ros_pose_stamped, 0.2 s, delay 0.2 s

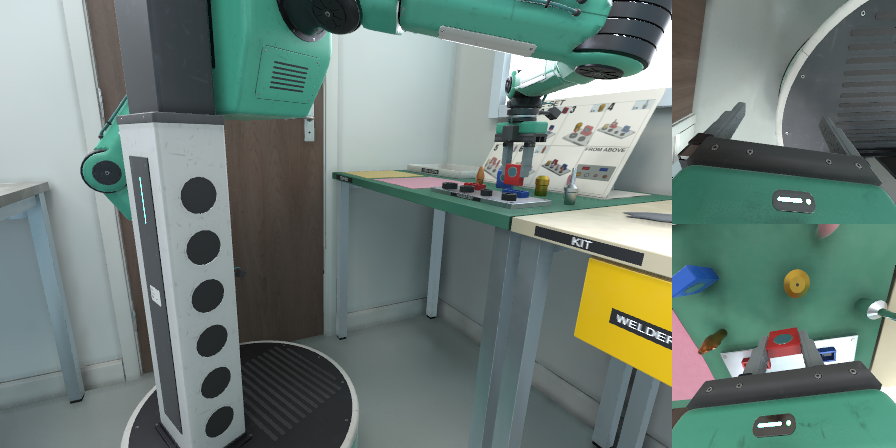R 552 -421 862, 1 0 -100, -41 -91 0, 43. L 83 263 362, 9 0 -100, -21 -98 -2, 110. Base. Camera -402 -665 941, 72 65 -24, 67 -74 1
right_pose: {position: {x: 0.5517, y: -0.4209, z: 0.8623}, orientation: {x: 0.977, y: -0.212, z: 0.004, w: 0.001}}
right_gripper: {position: 0.0430}
left_pose: {position: {x: 0.0831, y: 0.2625, z: 0.3616}, orientation: {x: -0.993, y: 0.108, z: -0.045, w: 0.004}}
left_gripper: {position: 0.1100}
base: {forward: 0.0000, left: 0.0000, turn_left: 0.000}

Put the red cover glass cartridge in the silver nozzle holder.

right_pose: {position: {x: 0.5284, y: -0.3504, z: 0.8716}, orientation: {x: 0.976, y: -0.218, z: 0.003, w: 0.001}}
right_gripper: {position: 0.0321}
left_pose: {position: {x: 0.0833, y: 0.2624, z: 0.3618}, orientation: {x: -0.993, y: 0.107, z: -0.045, w: 0.004}}
base: {forward: 0.0000, left: 0.0001, turn_left: 0.000}
